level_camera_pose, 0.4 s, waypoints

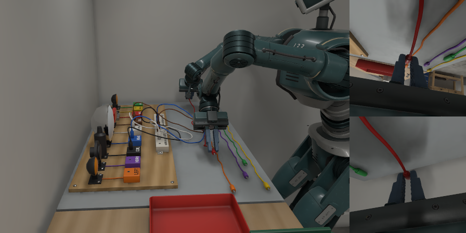R 71 443 1721, -5 73 68, -100 -3 -5, 12. L 123 445 1062, 5 73 -68, 100 1 9, 11. Base. Camera 494, 0 30 95, 100 0 0
R518611680495573568400497495012 L531611516505573432600501509011 B500500500

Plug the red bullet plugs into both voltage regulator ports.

R511596670491590543403483517000 L525596533500590457596513526000
